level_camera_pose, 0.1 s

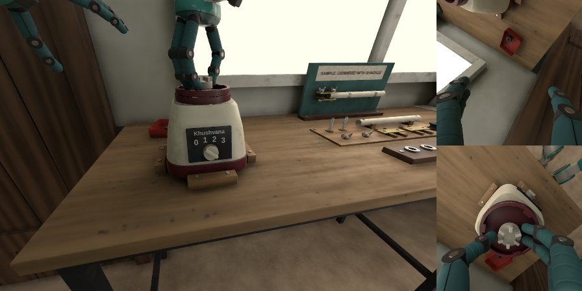R -30 32 347, 0 100 0, -56 0 -83, 41, tips 0 -30 145, 12 28 147, -12 29 147. L -257 -31 384, 16 67 73, -82 50 -29, 126, tips 0 75 145, 12 -74 147, -12 -74 146. Base. Head 4 27. Camera 206, 0 45 89, 100 0 0
R492508337500600500444500417041t500500500i500500500m500500500 L436492346516567573418550471126t500500500i500500500m500500500 B500500500 E500500

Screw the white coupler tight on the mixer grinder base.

R492508337500600500485500401029t500506500i500496500m500495500 Lt500499500 E501499
